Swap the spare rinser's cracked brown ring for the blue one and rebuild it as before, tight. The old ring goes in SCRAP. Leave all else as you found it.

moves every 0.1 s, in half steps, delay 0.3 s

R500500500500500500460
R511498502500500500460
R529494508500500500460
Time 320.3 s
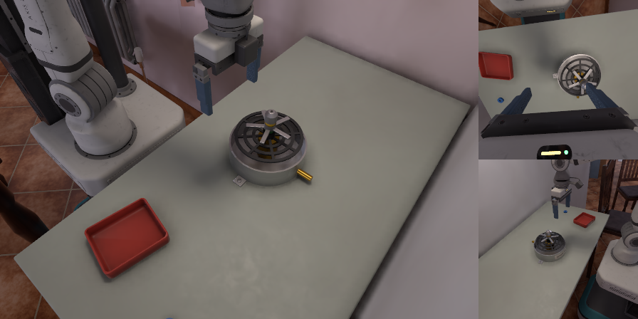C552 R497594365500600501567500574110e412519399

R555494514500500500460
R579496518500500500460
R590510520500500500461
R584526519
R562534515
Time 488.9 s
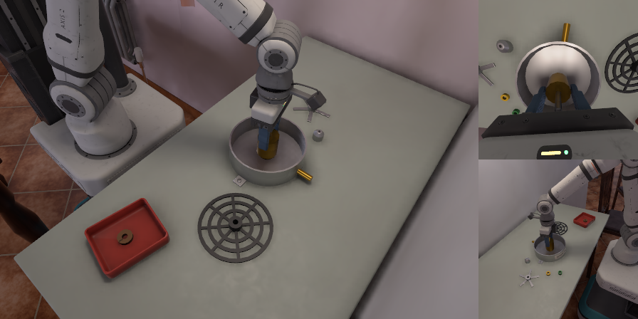C552 R518634374500600500454500411049e441524392

R501500502500608500500
R501502502500608500500
R501502502500608500500
R501502502501608497500
R501502502499610498500
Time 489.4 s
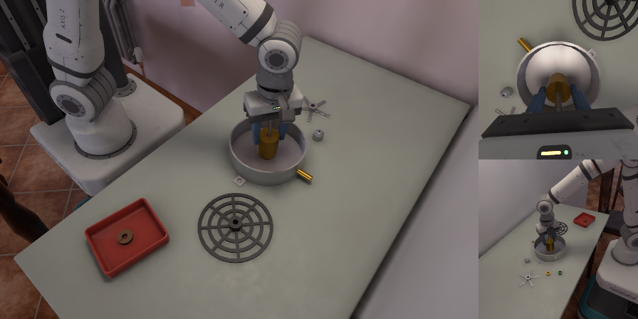C552 R518634374500600500401500485049e442524392

R501502502499610498500
R501502502499608498500
R503502501499608498500
R503502501499608498500
R503502501499608498500
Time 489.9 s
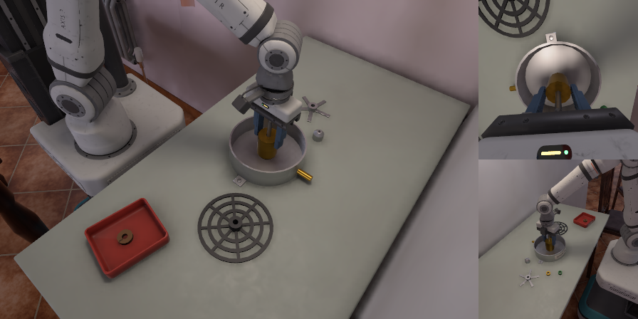C552 R517634374499600500436499577049e442524392

R503502501499608498500
R503502501499608498500
R502502499499610498500
R502502499499610498500
R502502499497608499500
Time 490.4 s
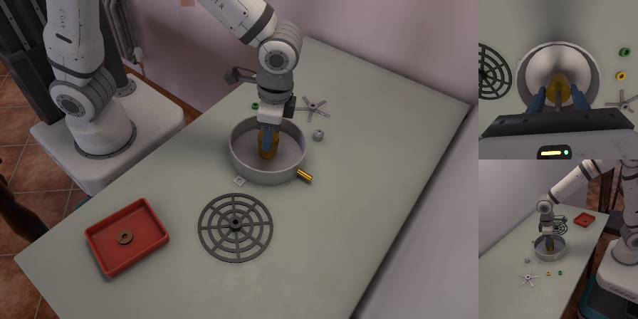C552 R517634374499600501532499595049e442524392

R502502499497608499500
R502502499499608498500
R502502499500608500500
R502502499500608500500
R502502499499608498500
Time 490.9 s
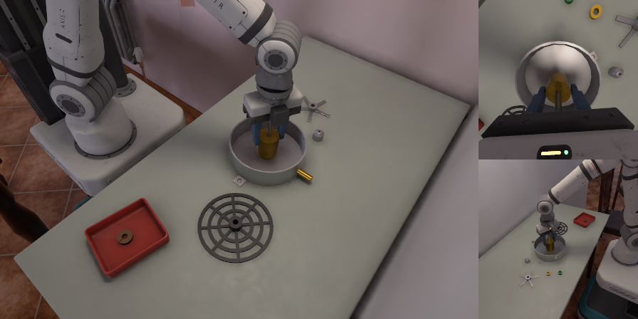C552 R518634374500600500597500522049e442524392

R500502500499608498500
R500502500499610498500
R500502500499610498500
R500502500499602498510
R500502500499570498508
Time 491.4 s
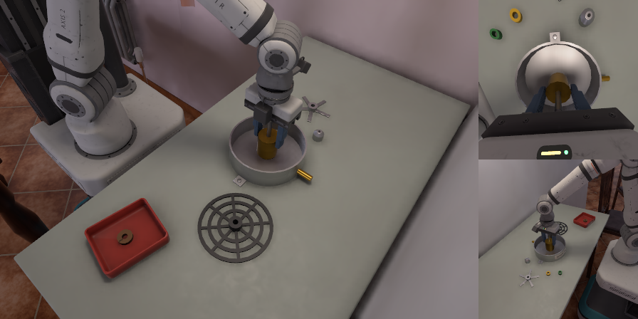C552 R518634374500600500570500429049e442524392

R500502500499536498500
hold
R500498500500504500500
R500498500500500500500
hold
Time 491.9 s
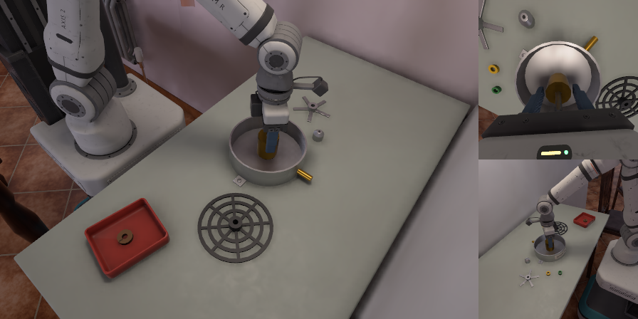C552 R518634374500600500503500400057e442525392

hold
hold
R500500500500456500500
R500500500500414500500
R500500500500398500500
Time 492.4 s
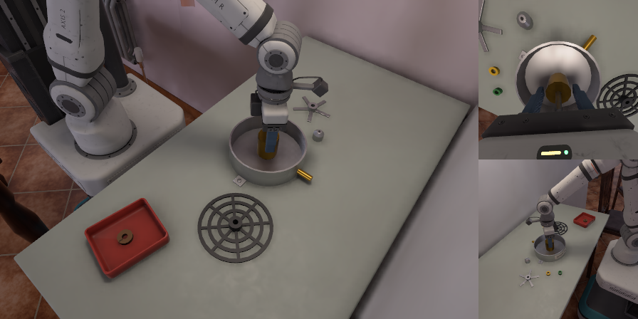C552 R518634374500600500501500400057e442524392

R500500500500396500500
R500500500498396501500
R500498500498396501500
R500498500500396500500
R500500500501396502500
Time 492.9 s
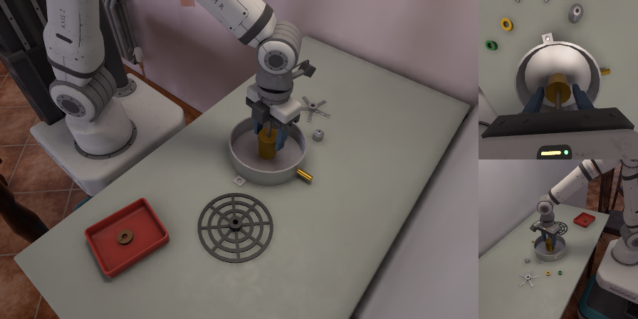C552 R518634374500600500573500432057e442524392

R500500500501396502500
R500500500500396500500
R499498498500396500500
R500498500500396500500
R500500500500396500500
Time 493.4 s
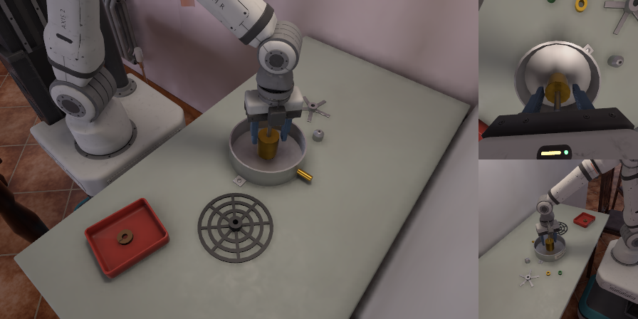C552 R518634374500600500599500513057e442524392

R498500501498396501500
R500500500498396501500
R500500500500396500500
R500500500500398500500
R500498500500398500500
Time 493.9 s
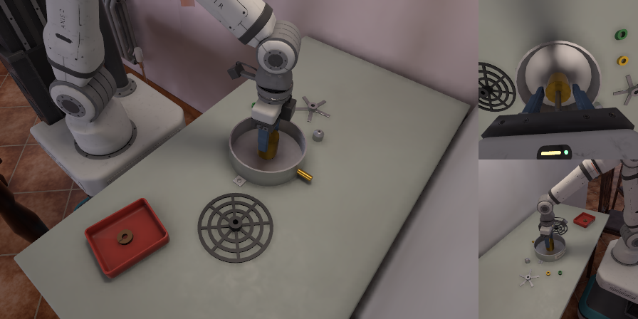C552 R518634374500600500535500594057e442524392

R500498500498396501500
R500500500498396501500
R500500500501396502500
R500500500501396502500
R500500500500396500500
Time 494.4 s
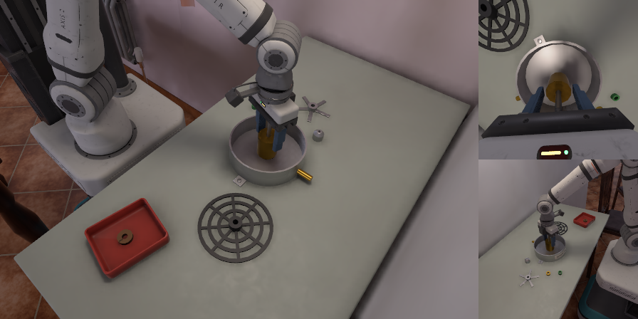C552 R518634374500600500442500581057e441524392

R498500501500396500500
R500500500500396500500
R500500500500396500500
R500500500500396500500
R500498500500402500460
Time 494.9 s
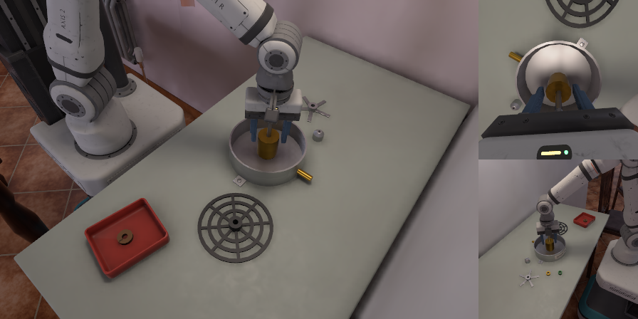C552 R518634374500600500400500497057e442524392

R500500500500432500460
R500500500500466500460
R500500500500486500460
R500500500500496500490
R500500500500500500490
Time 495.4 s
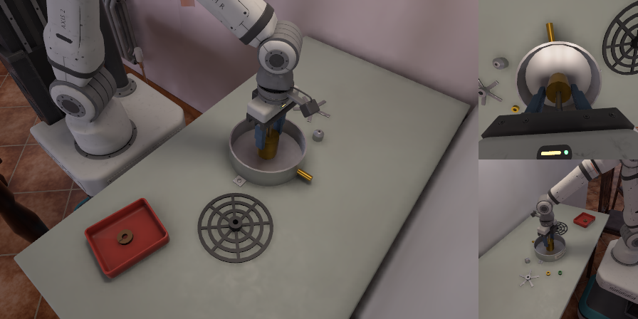C552 R518634374500600500433500426049e442524392

R500500500500502500490
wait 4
R500500500499544498500
R500500500499588498500
R500500500500602500500
R500500500500602500500
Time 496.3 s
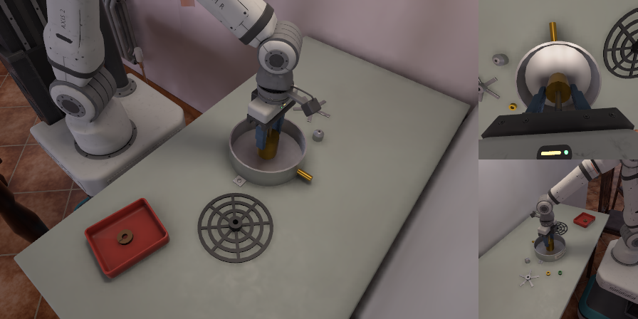C552 R518634374500600500435500424048e442524392

R500500500500604500500
R500502500499604498500
R501502502499604498500
R501502502501604497500
R501502502501604497500
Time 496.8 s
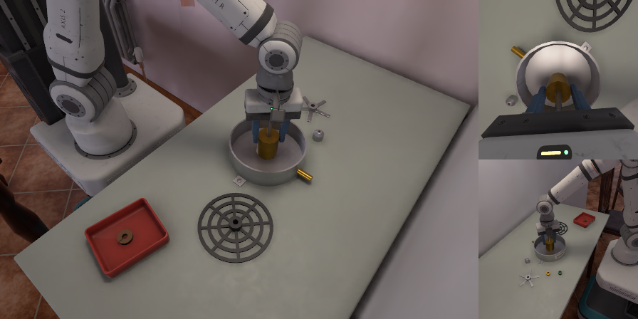C552 R518634374499600500400499504048e442524392

R501502502499604498500
R501502502499604498500
R501502502499604498500
R503502501499606498500
R503502501499606498500
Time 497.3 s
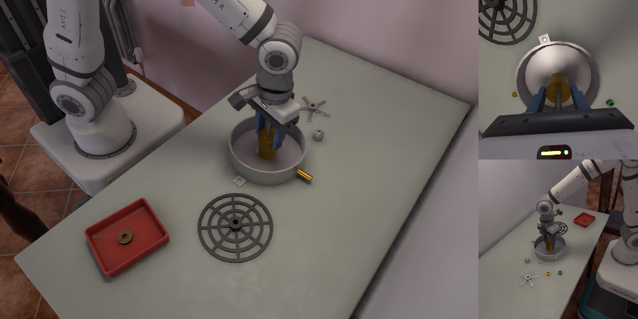C552 R517634374499600500448499585048e442525392

R503502501499604498500
R502502499499604498500
R502502499499604498500
R502502499499604498500
R502502499500604500500
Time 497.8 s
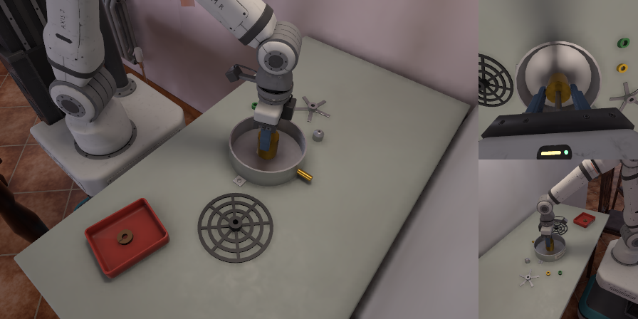C552 R517634374500600501543499590048e442524392

R502502499500604500500
R502502499500604500500
R502502499500600500500
R502502499500578500500
R500502500500554500500
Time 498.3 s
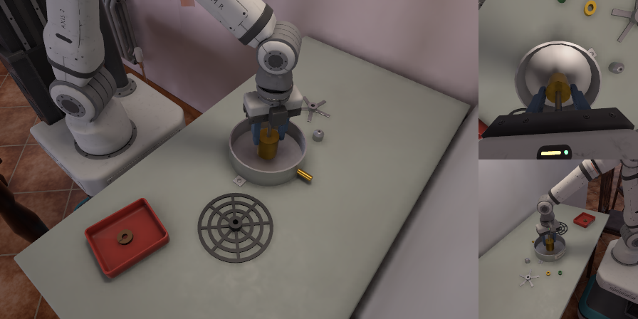C552 R518634374500600500599500515048e442524392

R500502500499544498500
R500502500500540500500
R500502500500540500500
R500502500499542498500
R500502500499542498500
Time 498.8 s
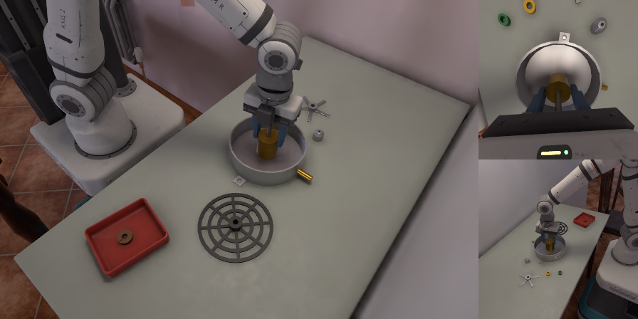C552 R518634374500600500586500450048e442524392

R500502500500540500500
R500502500500530500500
R500502500499520498500
R500502500499516498500
R500500500500500500500
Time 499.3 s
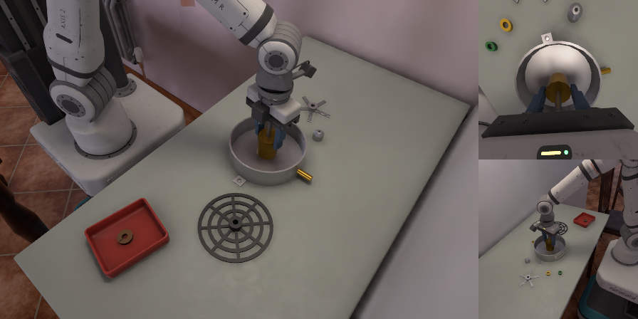C552 R518634374500600500562500422048e442525392

hold
hold
hold
hold
R500500500500498500500
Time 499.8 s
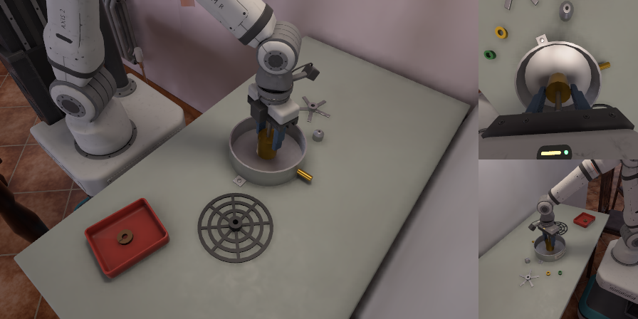C552 R518634374500600500556500417049e442524392

R500500500500506500500
R500500500500512500514
R500498500
R500498500500506500500
hold
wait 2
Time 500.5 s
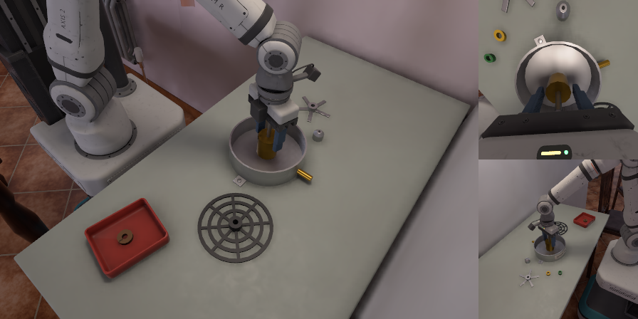C552 R518634374500600500552500414061e442524392

R500496500
R500480500
R500460500
R498434501
R498418501500500500478
R499422498500498500500
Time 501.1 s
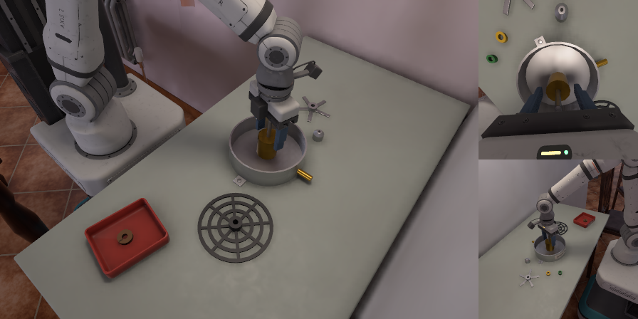C552 R518631374500600500551500414062e441524392

R497440492500492500500
R489466472501474502500
R478488448501452502500
R470508429500424500500
R468520421498402501500
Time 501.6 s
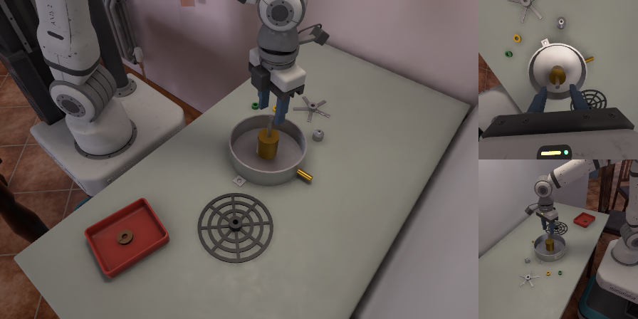C552 R517613373501600500555500417041e433522394

R468526421498390501500
R471528426498388501500
R472530432498388501500
R474534434498388501500
R474538434500388500500
